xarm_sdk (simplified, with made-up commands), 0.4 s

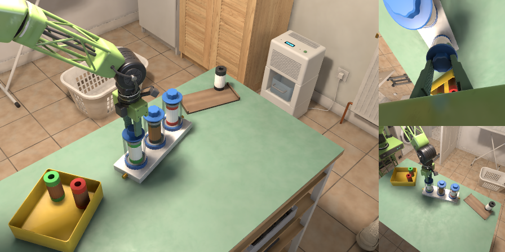R 905 -87 177, 1 -1 -100, 16 -99 1, 38. Base. Camera 520 -896 1054, 43 58 -69, 82 -58 3
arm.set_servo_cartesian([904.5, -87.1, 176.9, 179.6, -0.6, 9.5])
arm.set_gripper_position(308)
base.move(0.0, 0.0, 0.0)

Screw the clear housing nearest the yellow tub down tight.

arm.set_servo_cartesian([903.5, -86.9, 176.9, 179.6, -0.6, 8.5])
arm.set_gripper_position(472)
base.move(0.1, 0.1, 0.0)
